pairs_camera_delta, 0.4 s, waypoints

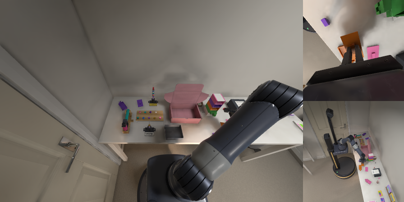R 573 178 751, 0 66 75, 16 -74 65, 13. Base. Head 0 49. Camera 752, 0 -66 -75

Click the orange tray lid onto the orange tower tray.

position x=+13 y=+15 z=-9 grip=-13 | base forward=+0 left=+0 turn_left=+0.0 | head pan=+0.2 tilt=+0.0
